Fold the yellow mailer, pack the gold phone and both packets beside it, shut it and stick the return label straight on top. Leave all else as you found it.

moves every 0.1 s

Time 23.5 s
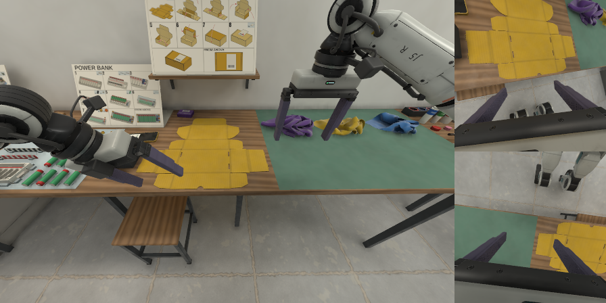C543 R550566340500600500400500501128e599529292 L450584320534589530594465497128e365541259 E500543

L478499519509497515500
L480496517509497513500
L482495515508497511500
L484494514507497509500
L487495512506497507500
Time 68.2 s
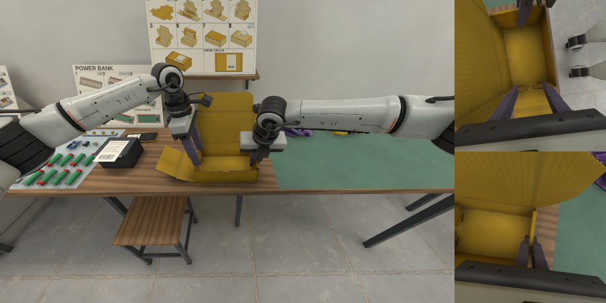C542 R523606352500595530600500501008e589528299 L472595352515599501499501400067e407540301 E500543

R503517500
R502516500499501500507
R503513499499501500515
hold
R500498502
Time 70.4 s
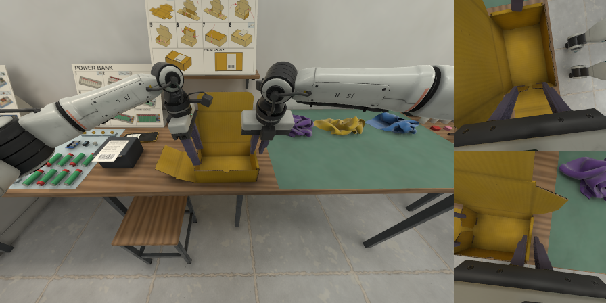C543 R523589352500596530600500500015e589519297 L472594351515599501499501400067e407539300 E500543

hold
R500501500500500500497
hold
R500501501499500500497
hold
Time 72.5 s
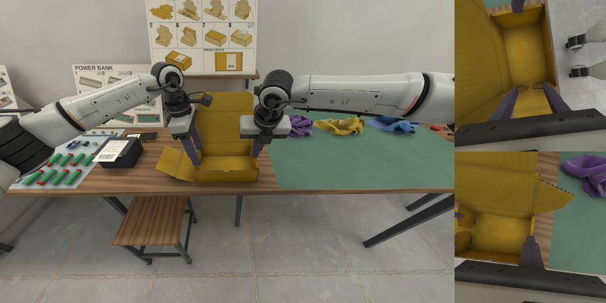C543 R522593352500596530600500500000e589521297 L472594351515599501499501400067e407539301 E500543

L496478496
L488470496
L478474495500499500474
L471482496499494499500
L466489497499486497500
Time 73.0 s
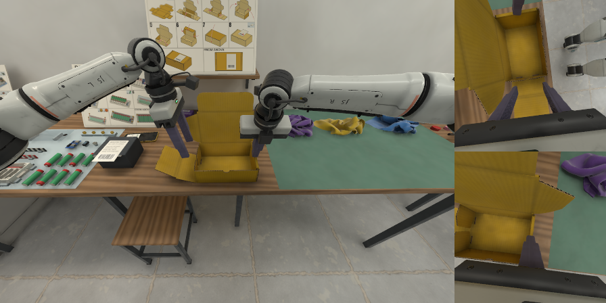C543 R522593352500596529600500500000e589521297 L463582348515599501503501400068e400534297 E500543

L464493498498478495500
L464495498498472494500
L464497499498469494500
L463498499498468494500
L463499499497468493500e472501473
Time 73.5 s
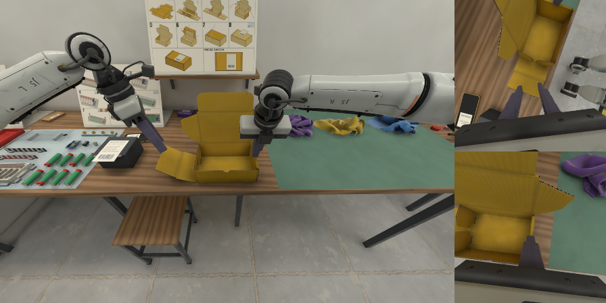C543 R522593351500596529600500500000e589521297 L442579347523597509553495416042e383536284 E500543

L463500499498469493500e474500471
L463502500498469494500
L465505502498468494500
L474514506498468493500
L484524508498469493500
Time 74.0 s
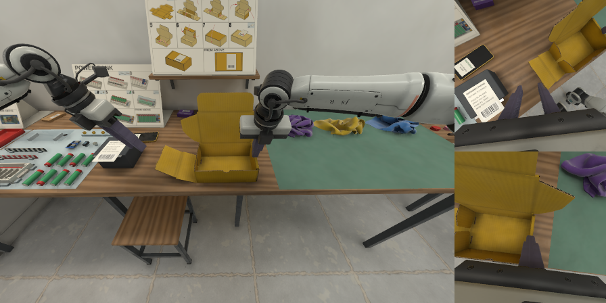C543 R522593352500596529600500500000e589521297 L424581348527594521591483462042e371538270 E500543

L495531509498469494500
L503534508499470495500
L507536505499482497500
L505534502
L503521501500499499500
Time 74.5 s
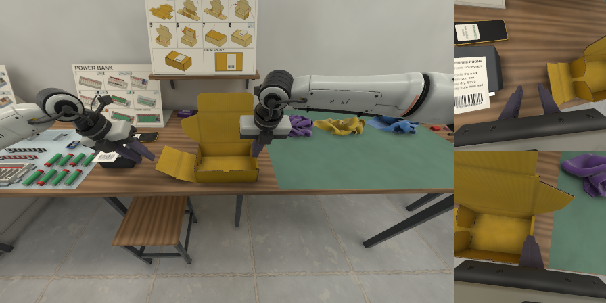C543 R522593351500596529600500500000e589521297 L424600351524593529597475501042e370543267 E500543

L501508501
hold
hold
L500500500
hold
L510498500
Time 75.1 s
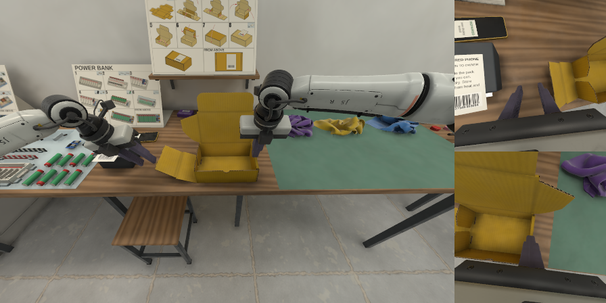C543 R522593352500596529600500500000e589521297 L425601351524592530597474501042e369544267 E500543

L527495500
L533492500e510495517
L526491501e508496513
L525486501500500500500e510496515
L530477501
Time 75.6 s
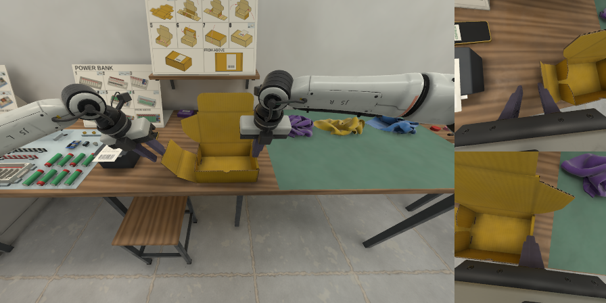C543 R522593352500596529600500500000e589521297 L440594351524592530597474501041e374542274 E500543

L537473501
L541477501
L541484501
L540493501
L536499501
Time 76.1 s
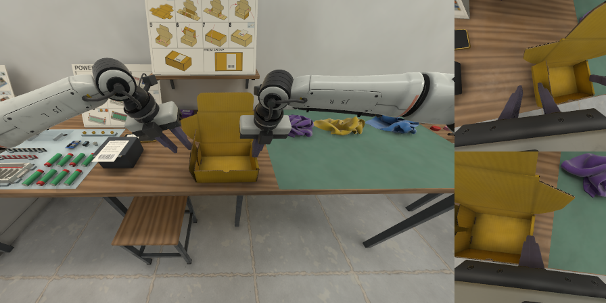C543 R522593352500596529600500500000e589521297 L462585351524592530597475501041e385539287 E500543

L532505501
L527512501
L522518501
L515523501500501503500
L508528501500501510500
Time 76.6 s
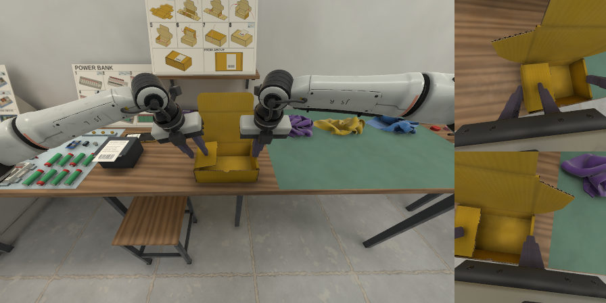C543 R522593352500596529600500500000e589521297 L473593351520593530598479501041e394541293 E500543

L502531500499500515500
L499531500499500517500
L497528501500500514486
L495523501
L493516501500500502460e498501499
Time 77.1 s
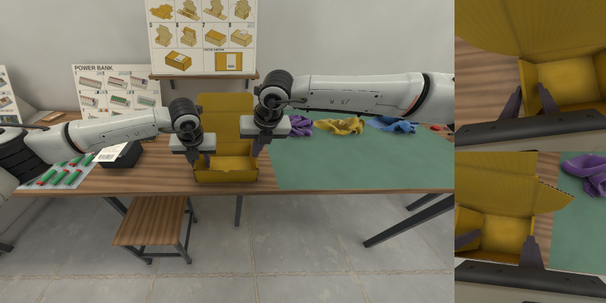C543 R522593352500596529600500500000e589521297 L473607351500595530600500501042e405544299 E500543

L493509500500500500460e496500498
L495503500500500500460
L495500501500499501471
L498500500499500501500
L498499500
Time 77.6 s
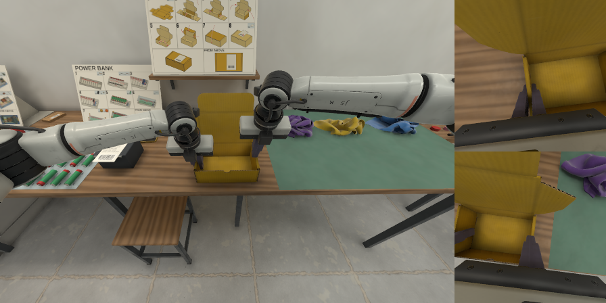C543 R522593352499596530600501500000e588521297 L471608351500595530600500501008e403544298 E500543

L498497500
hold
L499497500
hold
hold
hold
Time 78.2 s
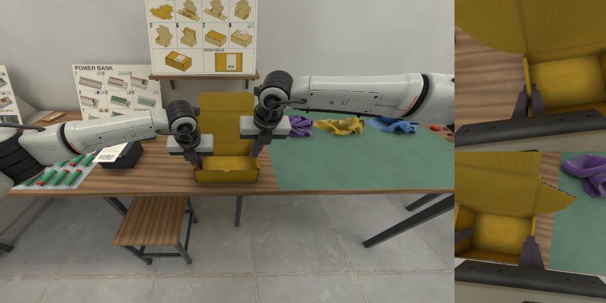C543 R522593352499596530600501500000e589521297 L470608351498595530600501502008e403543298 E500543

L499502501500500499507
L499505501
L499507501
L499507501
L499508501
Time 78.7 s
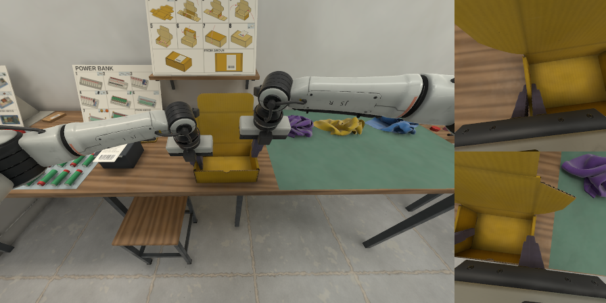C543 R522593352499595530600501500000e589521297 L470609351500595530600500501009e403544298 E500543

L499508500499500500515
hold
L501498502
L501486501
L501475501
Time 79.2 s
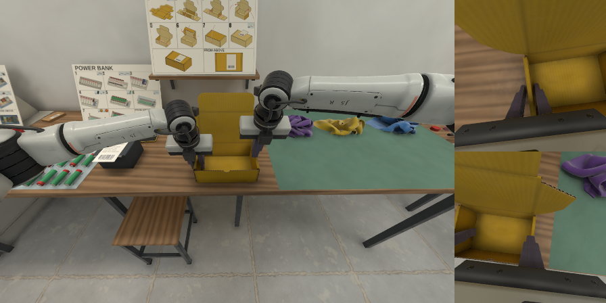C543 R522593352499595530600501500000e589521297 L470606351500596529600500501024e403544298 E500543

L501470500
L501469501
L501470500
L501473500
L501483501
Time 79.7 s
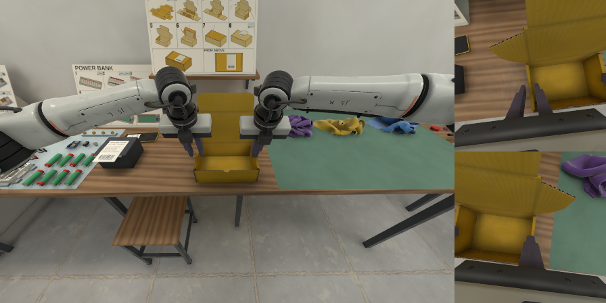C543 R522593352499595530600501500000e589521297 L471590351500596529600500501024e404536299 E500543

hold
hold
L500501501500500501497
hold
hold
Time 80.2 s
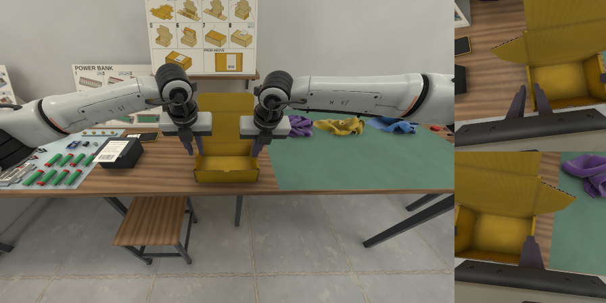C543 R522593352499595530600501500000e589521297 L471590351499596529600501501024e404535299 E500543

hold
hold
hold
hold
L500501500500500500497
hold
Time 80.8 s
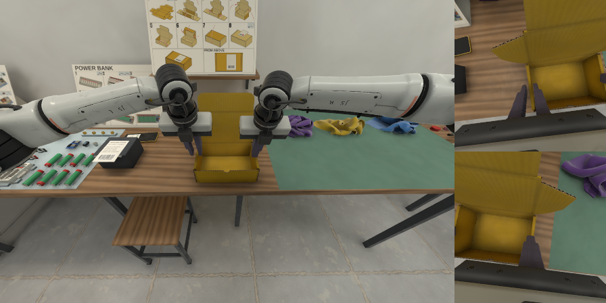C543 R522593352499595530600501500000e589521297 L471590351499596529600501501018e404535299 E500543

L500500500500500500497
hold
L500500501500500500497
hold
L500501501500500500497
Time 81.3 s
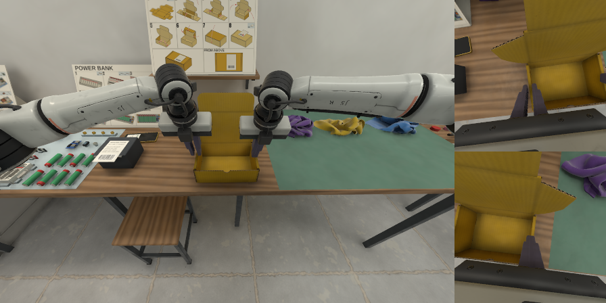C543 R522593352499595530600501500000e589521297 L470590351499596530600501501008e404535299 E500543

hold
L501501500500500500497
hold
hold
L500501501
L501507501
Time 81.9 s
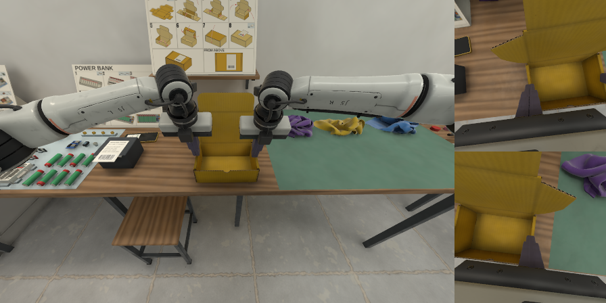C543 R522593352499595530600501500000e589521297 L471590351499595530600501501000e404535299 E500543

L502514501
L502516500
L501514500
L500515500
L500514500
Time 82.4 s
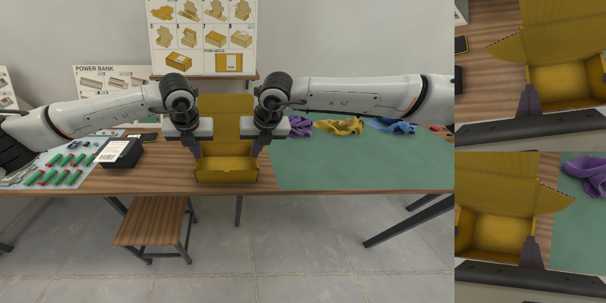C543 R522593352499595530600501500000e589521298 L471593351499595531600500501000e404537299 E500543

L500510500
L500506500
L500505500
hold
hold
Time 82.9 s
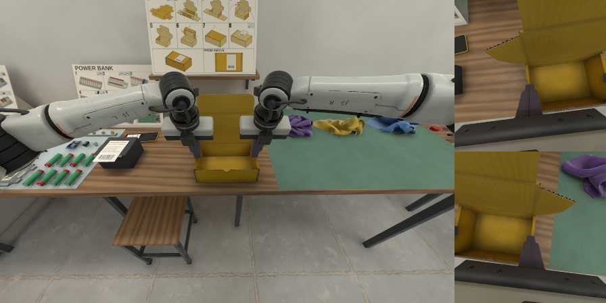C543 R522593352499595530600501500000e589521297 L471593351499595530600501501000e405537299 E500543

R502496500 L500496500
R503485498 L497485499
R508474493502500502500 L484473493
R516471486505500504500 L467469485500501500500
R524475484506500504500 L453478487498507501500
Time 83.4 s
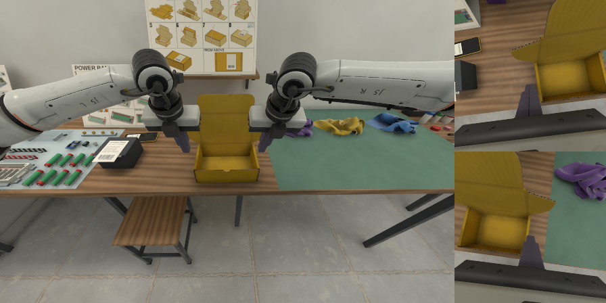C543 R527582347496594534600504500000e595518293 L461582347499595530600501499000e398533296 E500543

R530481485506501504500 L445488492496513502540
R533485486505501504500e539499468 L442493496495518503540
R534486486505500504500e538502465 L442492498494522505540e470495473
R534487486505500504500e536506463 L442491499493523505540
R535487486505501505500 L442489499494523505540
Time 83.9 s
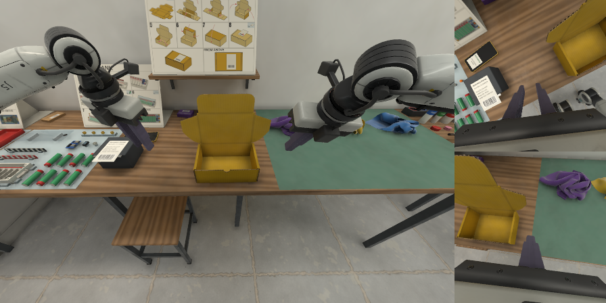C543 R546574339488589545599513501000e617518274 L429577345502598519592505462042e379531280 E500543

R535487486505501505500 L442489499494523505540
R532489487505500504500 L442488500494523505540
R519494492 L442488501494523505532
R506498498 L442488501494523505500
L442489502494523506500
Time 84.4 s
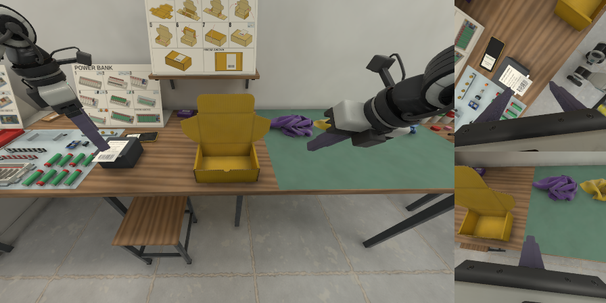C543 R557570335484585550598517501000e628523258 L397570345500600507566505425103e374529274 E500543

L442490501494524506500
L442491501494524506500
L443497501495522505500
L453515501496518505500
L466529501497514505500
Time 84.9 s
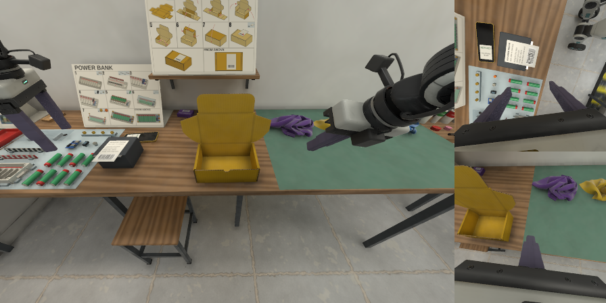C543 R557570335485585550599517501000e627523258 L368572346494600499532501405103e375526275 E500543

L482523501498508503500
L495508501
hold
hold
hold
hold
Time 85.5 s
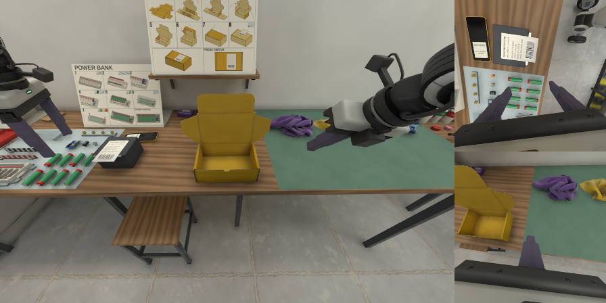C543 R557570335485585550599517501000e627523258 L365576346492600498528500404103e375528275 E500543

R501500499
hold
hold
hold
B504500496
B517500485
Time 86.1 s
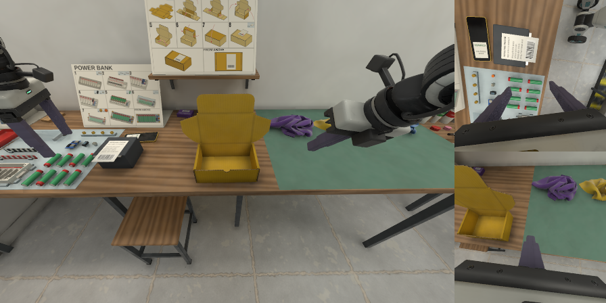C543 R557569335485585550599517501000e628523258 L365575346492600498528501404103e375528275 E500543

B533499471
R501503503 L502502504 B545498461
B549498457
R501500499 B545499460
B534499470
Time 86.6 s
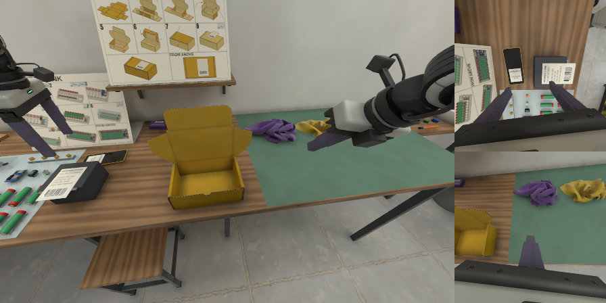C543 R557570334485586549598517501000e627523257 L366576346492600498528500404103e375528275 E500543

B518499484
R499499499 L498499497
hold
L499499499
hold
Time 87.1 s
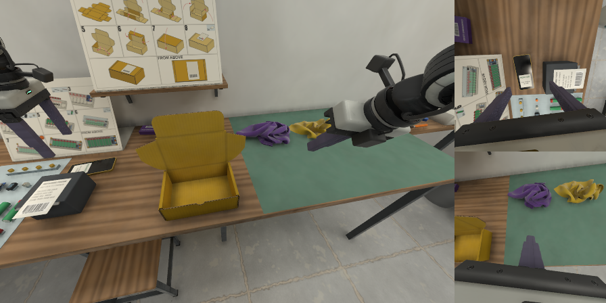C543 R557570335485585550599517501000e628523258 L365575346492600498528500404103e375528275 E500543

hold
hold
L500502501
L501511506
L502521510
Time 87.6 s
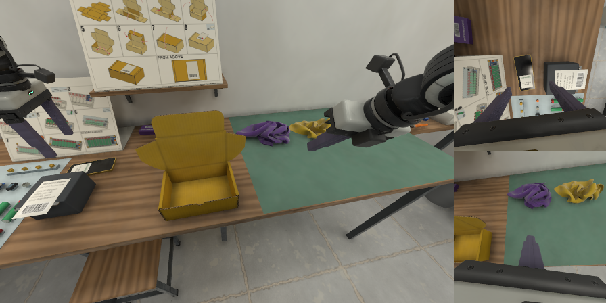C543 R557570335485585550599517501000e627523258 L365577347492600498528500404103e375529276 E500543

L503526511
L502526511
L502526509500501500500
L501527507
L499528504
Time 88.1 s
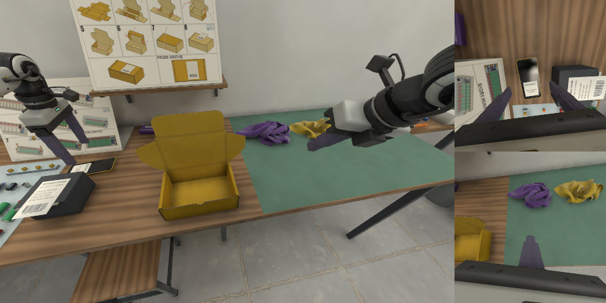C543 R557570335485585550599517501000e627523258 L367592352492600497527500404103e378534280 E500543

L499528501
L499528500
L499528500
L499528500
L499526500
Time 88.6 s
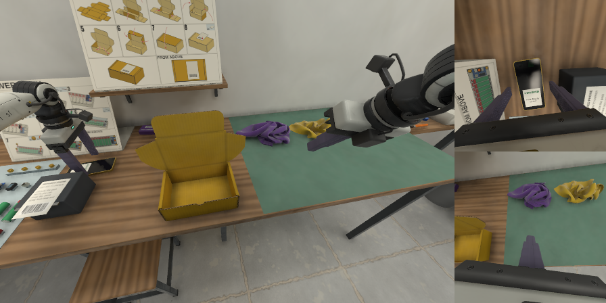C543 R557570335485585550599517501000e627523258 L366608353492600498527500404103e378540279 E500543

L499516500
hold
L500500500
L500500500500500501495
hold
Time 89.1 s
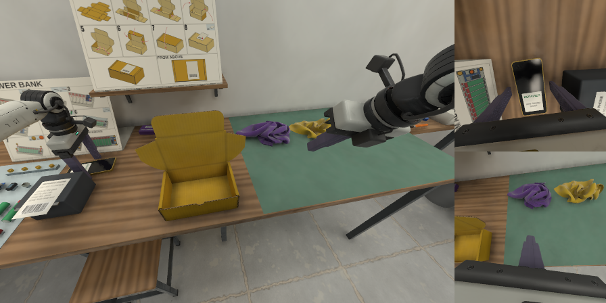C543 R557570335485585550599517501000e627523258 L366612353492600498527500404103e378542279 E500543

L500500500500500500500
hold
L500500500500500500495
hold
L500500500500500500495
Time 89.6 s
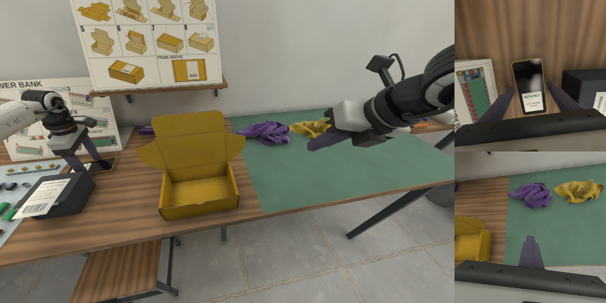C543 R557570335485585550599517501000e627523258 L366612353491600498527500404093e378542279 E500543

hold
L500500500500500500495
hold
L500500500500500500495
hold
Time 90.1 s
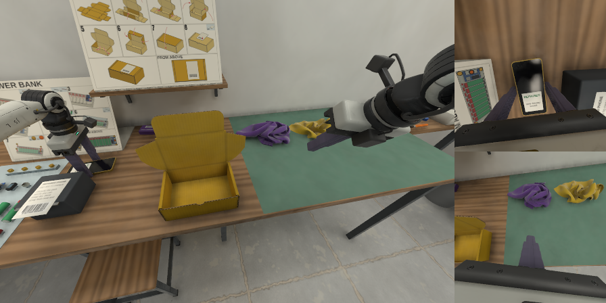C543 R557570335485585550599517501000e627523258 L366612353491600498527500404078e378542279 E500543

L500500500500500500495
hold
L500500500500500500495
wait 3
L501478500
L502455500
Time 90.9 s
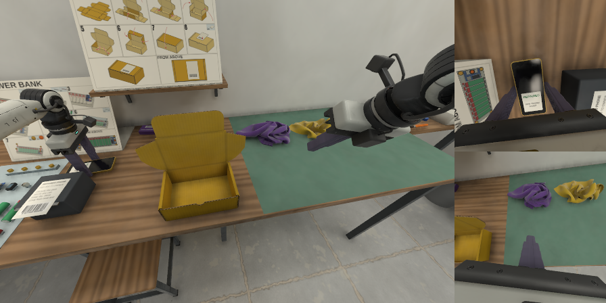C543 R557570334485586550599517501000e628523258 L366609352491600498527500404074e378540279 E500543

L503444501
L503447500
L504452494
L505458485
L506476470
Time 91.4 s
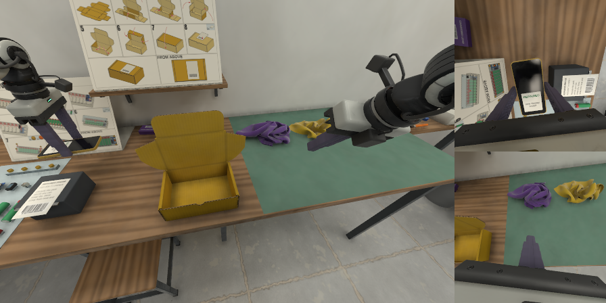C543 R557570335485585550599517501000e627523258 L368581350491600498527501404074e377530278 E500543

L508496455
L509508449
L511512448
L514513450499501499500
L519513453499502499500
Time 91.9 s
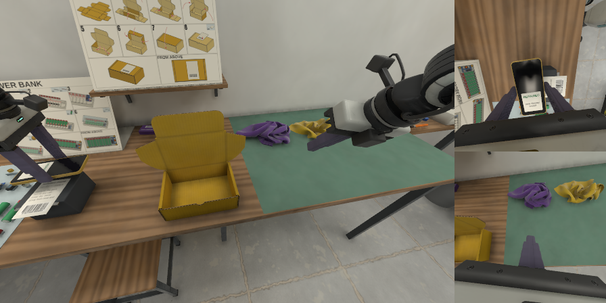C543 R557570335485585550598517501000e628523258 L373583324490600499526502403074e363534253 E500543

L527511457
L536509464499501499500
L544505474500502499500
L550502483
L553500492499501499500e505497522
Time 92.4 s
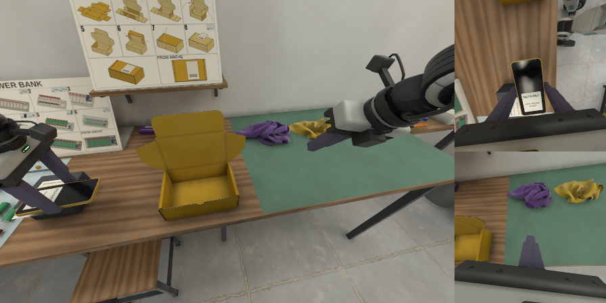C543 R557570335485585550599517501000e628523258 L394587306491600500523502403074e361535244 E500543

L553498498499502499500e509496531
L554498501e512498537
L554499502500501499500e515497539
L553500504500502500500
L553500506501502500500
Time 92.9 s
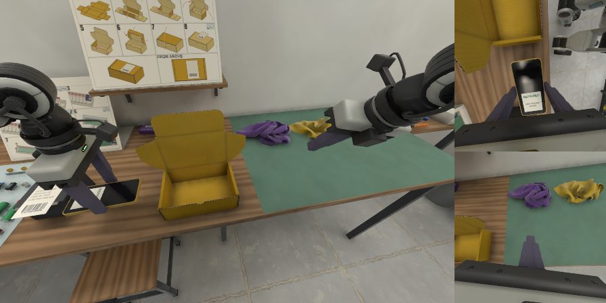C543 R557569335485586550599517501000e627523258 L423586307490600500521502402074e368532265 E500543

L553501508
L551502510500502499500
L551503511
L551503511501501499500e537493535
L551503512e540485531
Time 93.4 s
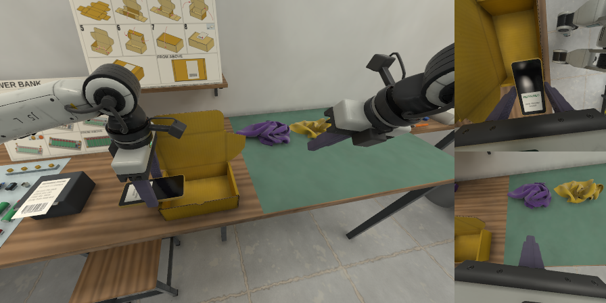C543 R557570335485586550599517501000e627523258 L452588312490600500518502402074e387531288 E500543

L551503513e541490528
L551503513e545497526
L547503513e542499521
L529502508
hold
